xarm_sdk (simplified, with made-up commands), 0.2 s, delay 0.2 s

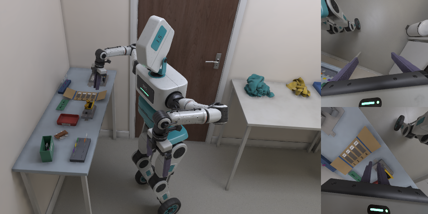R 285 -465 142, 20 2 -98, -15 99 -1, 19. L 351 489 313, 0 0 -100, 0 100 0, 128. Base. Camera 837 1172 1262, -46 -66 -60, -85 52 7
right.set_servo_cartesian([284.6, -465.5, 142.2, -179.3, 11.8, -171.0])
right.set_gripper_position(126)
left.set_servo_cartesian([350.7, 488.6, 312.6, 180.0, 0.0, 180.0])
left.set_gripper_position(850)
base.move(0.0, 0.0, 0.0)

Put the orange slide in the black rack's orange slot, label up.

right.set_servo_cartesian([337.5, -375.8, 142.0, -179.9, 12.0, -159.8])
